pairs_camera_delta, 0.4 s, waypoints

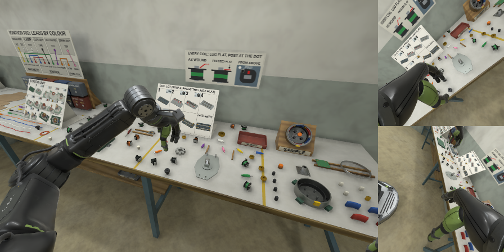R 381 277 277, 0 85 52, -63 -40 66, 96, tips 15 -12 123, 21 106 124, 4 106 125, -13 107 122, -28 104 102. L -68 63 604, -1 87 50, -43 45 -78, 39, tips 15 -19 124, 24 -74 125, 6 -74 125, -10 -40 66, -21 -39 59. Base. Head 27 30. Camera 1398, 0 -86 -51

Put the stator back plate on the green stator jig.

R: position x=-1 y=+4 z=+1 rotation rx=+0.0 ry=-1.0 rz=-0.6 thumb thumb_x=+0 thumb_y=+0 thumb_z=+0 index index_x=+0 index_y=+0 index_z=+0 middle middle_x=+0 middle_y=+0 middle_z=+0 ring ring_x=+0 ring_y=+0 ring_z=+0 little little_x=+0 little_y=+0 little_z=+0 | L: position x=+101 y=+24 z=+99 rotation rx=+0.4 ry=-1.1 rz=-0.4 grip=+1 thumb thumb_x=+0 thumb_y=+0 thumb_z=+0 index index_x=+0 index_y=-1 index_z=+0 middle middle_x=+0 middle_y=-1 middle_z=+0 ring ring_x=+0 ring_y=+0 ring_z=+0 little little_x=+0 little_y=+0 little_z=+0
